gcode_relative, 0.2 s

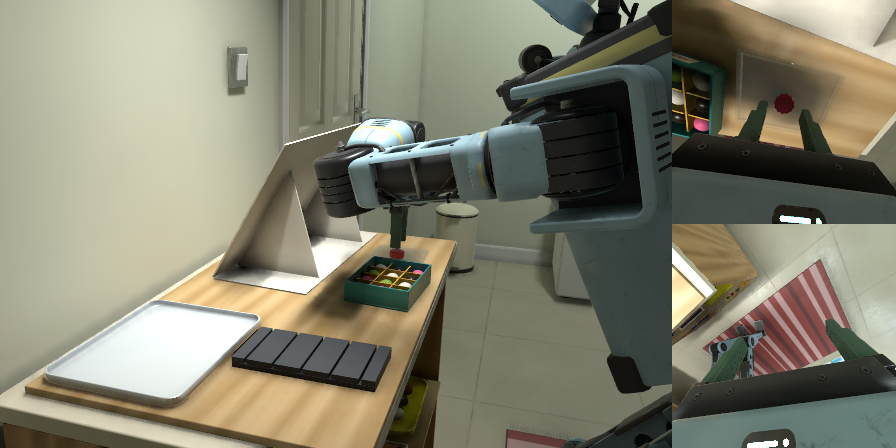R 402 -459 215, -1 -1 -100, 0 -100 1, 110. L 484 -27 62, 0 0 -100, 37 -93 0, 45. Base. Camera -160 991 423, 60 -75 -27, -78 -63 2

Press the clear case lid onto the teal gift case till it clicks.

T2 G91 G1 X-0.2 Y0.2 Z-1.1
